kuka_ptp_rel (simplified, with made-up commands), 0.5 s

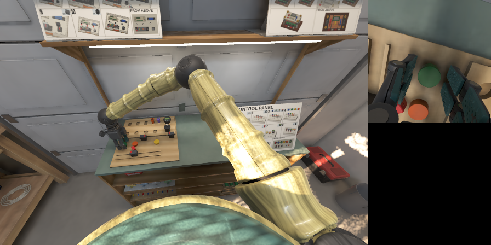R joints 107 -8 57 84 -66 -59 -6, 667 291 873, 0 0 -100, 100 -7 0, 51. Torso joints 666. Base. Head -10 44. Camera 131 -13 1519, 71 -12 -69, -17 -98 0

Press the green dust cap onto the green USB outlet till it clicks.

PTP_REL {A1 -0.41, A2 0.13, A3 0.14, A4 -0.28, A5 0.28, A6 -0.21, A7 -0.45}
GRIP(22.8)
